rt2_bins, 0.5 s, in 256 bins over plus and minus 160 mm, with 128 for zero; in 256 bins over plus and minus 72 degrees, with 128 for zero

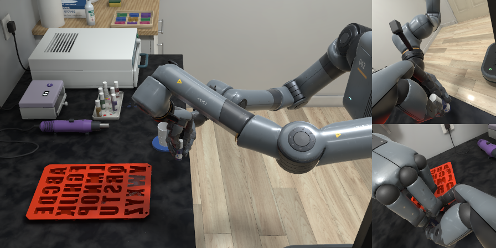R 616 -16 101, 8 86 -50, 96 -19 -19, 4, tips 16 32 123, 25 60 124, 6 45 65, -13 42 58. L 614 -11 138, 0 -1 -100, 57 82 -1, 6, tips 16 -33 123, 24 -56 125, 6 -54 124, -13 -42 57. Camera 642 875 808, -4 -82 -57, -100 4 2

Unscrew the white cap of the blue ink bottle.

0 128 128 128 128 128 128 255 128 131 126 127 125 126 128 128 127 128 129 127 128 128 128 128 128 128 255 129 122 124 127 132 125 128 131 125 128 127 127
